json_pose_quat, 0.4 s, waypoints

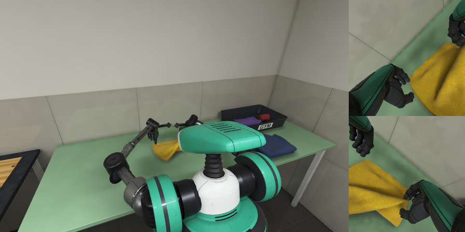R 655 -117 84, -3 1 -100, 100 2 -3, 30, tips 15 24 124, 21 67 125, 4 72 126, -13 70 122, -28 71 109. L 683 85 90, -2 1 -100, -98 18 2, 30, tips 15 -25 124, 21 -69 125, 4 -70 125, -13 -70 122, -28 -72 109. Base. Camera -271 288 774, 84 -30 -45, -34 -94 1
{"right": {"position": [0.655, -0.117, 0.084], "rotation": [0.013, -0.701, -0.713, 0.005], "gripper": 0.030, "thumb": [0.015, 0.024, 0.124], "index": [0.021, 0.067, 0.125], "middle": [0.004, 0.072, 0.126], "ring": [-0.013, 0.070, 0.122], "little": [-0.028, 0.071, 0.109]}, "left": {"position": [0.683, 0.085, 0.090], "rotation": [0.005, 0.642, -0.767, -0.007], "gripper": 0.030, "thumb": [0.015, -0.025, 0.124], "index": [0.021, -0.069, 0.125], "middle": [0.004, -0.070, 0.125], "ring": [-0.013, -0.070, 0.122], "little": [-0.028, -0.072, 0.109]}, "base": [0.000, 0.000, 0.000]}

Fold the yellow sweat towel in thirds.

{"right": {"position": [0.711, -0.121, 0.059], "rotation": [0.015, -0.722, -0.692, 0.011], "index": [0.021, 0.072, 0.125], "middle": [0.004, 0.067, 0.124], "ring": [-0.013, 0.070, 0.121]}, "left": {"position": [0.738, 0.081, 0.063], "rotation": [0.009, 0.636, -0.772, -0.012], "thumb": [0.015, -0.024, 0.124], "ring": [-0.013, -0.069, 0.122]}}
